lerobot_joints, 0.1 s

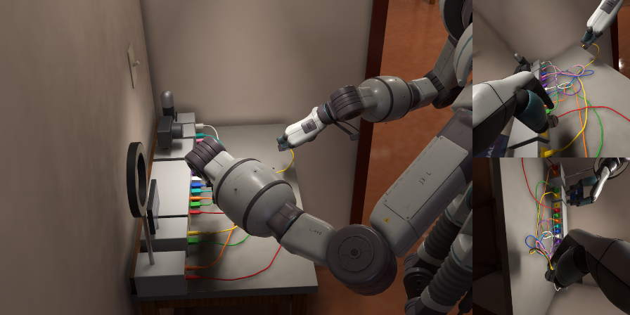R joints 7 36 -33 130 -9 -67 -11, 512 -189 108, 49 -50 -71, 70 71 -2, 0, tips 21 45 153, 24 72 154, 9 55 79. L joints 49 40 -49 93 78 -60 -36, 668 112 130, 2 -8 -100, -35 93 -8, 7, tips 21 -39 153, 24 -78 155, 9 -55 93. Torso joints 563. Base. Camera 327 1274 1084, 19 -80 -57, -98 -21 -4
{"right_j1.pos": 6.6, "right_j2.pos": 36.5, "right_j3.pos": -32.7, "right_j4.pos": 130.4, "right_j5.pos": -9.2, "right_j6.pos": -66.8, "right_j7.pos": -10.8, "right_grip.pos": 0, "right_thumb_x.pos": 21.3, "right_thumb_y.pos": 45.3, "right_thumb_z.pos": 152.8, "right_index_x.pos": 24.1, "right_index_y.pos": 72.5, "right_index_z.pos": 154.1, "right_middle_x.pos": 8.6, "right_middle_y.pos": 55.4, "right_middle_z.pos": 78.8, "left_j1.pos": 48.8, "left_j2.pos": 39.7, "left_j3.pos": -49.0, "left_j4.pos": 93.4, "left_j5.pos": 78.2, "left_j6.pos": -60.5, "left_j7.pos": -36.3, "left_grip.pos": 6, "left_thumb_x.pos": 21.0, "left_thumb_y.pos": -38.6, "left_thumb_z.pos": 153.2, "left_index_x.pos": 23.7, "left_index_y.pos": -77.6, "left_index_z.pos": 154.9, "left_middle_x.pos": 8.9, "left_middle_y.pos": -54.6, "left_middle_z.pos": 92.6, "t1.pos": 563.5, "forward.pos": 0.0, "left.pos": 0.0, "turn_left.pos": 0.0}

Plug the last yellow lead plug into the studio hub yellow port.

{"right_j1.pos": 10.8, "right_j2.pos": 37.4, "right_j3.pos": -36.2, "right_j4.pos": 130.0, "right_j5.pos": -2.5, "right_j6.pos": -65.3, "right_j7.pos": -16.3, "right_grip.pos": 0, "right_thumb_x.pos": 22.4, "right_thumb_y.pos": 55.4, "right_thumb_z.pos": 149.8, "right_index_x.pos": 25.1, "right_index_y.pos": 64.2, "right_index_z.pos": 151.3, "right_middle_x.pos": 8.5, "right_middle_y.pos": 54.7, "right_middle_z.pos": 79.3, "left_j1.pos": 48.7, "left_j2.pos": 39.7, "left_j3.pos": -48.9, "left_j4.pos": 93.3, "left_j5.pos": 78.2, "left_j6.pos": -60.4, "left_j7.pos": -36.4, "left_grip.pos": 6, "left_thumb_x.pos": 21.1, "left_thumb_y.pos": -38.9, "left_thumb_z.pos": 153.1, "left_index_x.pos": 23.3, "left_index_y.pos": -77.7, "left_index_z.pos": 154.9, "left_middle_x.pos": 8.9, "left_middle_y.pos": -54.5, "left_middle_z.pos": 92.7, "t1.pos": 563.5, "forward.pos": 0.0, "left.pos": 0.0, "turn_left.pos": 0.0}
